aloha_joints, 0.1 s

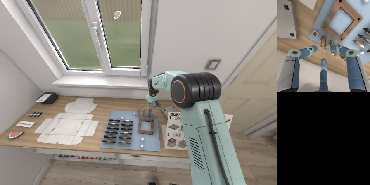R joints -14 41 82 -3 49 -75, 554 143 160, 1 0 -100, -2 100 0, 42, tips 0 -29 147, 26 14 147, -25 14 146. Torso joints 284. Base. Camera 54 215 790, 73 5 -69, 6 -100 0
[-0.247, 0.709, 1.436, -0.044, 0.862, -1.315, 0.30, 0.000, -0.029, 0.147, 0.026, 0.014, 0.147, -0.025, 0.014, 0.146, 0.284, 0.000, 0.000, 0.000]

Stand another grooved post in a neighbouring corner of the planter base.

[-0.246, 0.743, 1.437, -0.045, 0.827, -1.315, 0.30, 0.000, -0.029, 0.146, 0.025, 0.014, 0.147, -0.026, 0.014, 0.146, 0.284, 0.000, 0.000, 0.000]
